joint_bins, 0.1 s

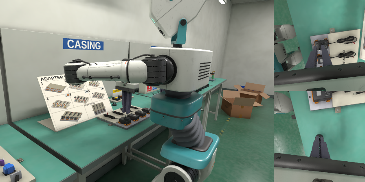R joints 101 88 -109 136 -96 84 -26, 294 -342 864, 1 0 -100, 96 -27 1, 3. L joints 83 25 -85 125 -94 95 9, 312 56 891, 0 0 -100, 100 1 0, 16. Torso joints 332. Base. Camera -264 782 1227, 56 -80 -23, -81 -58 5

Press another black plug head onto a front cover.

138 112 122 130 135 127 138 0 128 142 130 134 129 128 119 32 128 128 128 128
